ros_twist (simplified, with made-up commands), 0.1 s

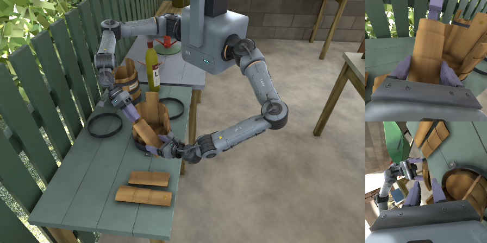R 541 39 227, -10 72 -69, 14 -68 -72, 30. L 524 149 134, 18 -95 -25, -98 -18 -3, 73. Base. Camera 988 820 970, -52 -54 -66, -72 70 -1

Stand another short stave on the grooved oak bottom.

right_twist: {linear: {x: -0.009, y: 0.032, z: -0.038}, angular: {x: 0.00, y: 0.00, z: 0.00}}
right_gripper: {position: 0.030}
left_twist: {linear: {x: 0.000, y: 0.000, z: 0.000}, angular: {x: 0.00, y: 0.00, z: 0.00}}
left_gripper: {position: 0.064}
cmd_vel: {linear: {x: 0.000, y: 0.000}, angular: {z: 0.00}}
